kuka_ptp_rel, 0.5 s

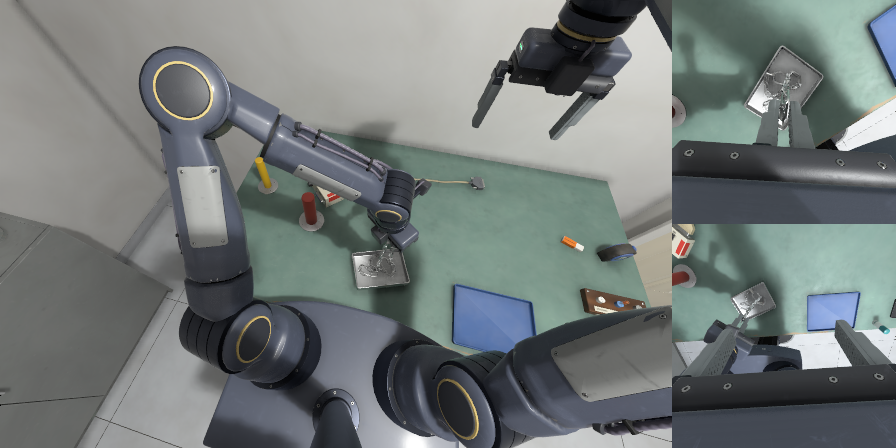R joints -23 18 -2 65 -19 104 17, 444 -184 498, 0 0 -100, 0 -100 0, 110. L joints -7 42 47 116 -61 53 51, 350 -49 209, 18 -15 -97, -65 -76 0, 10. Torso joints 577. Base. Head 14 60. Camera 38 16 774, 49 12 -86, 24 -97 0

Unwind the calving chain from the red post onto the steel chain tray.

L: PTP_REL {A1 -5.98, A2 15.49, A3 -13.43, A4 -1.29, A5 -20.41, A6 -9.74, A7 15.54}
L: GRIP(0.0)
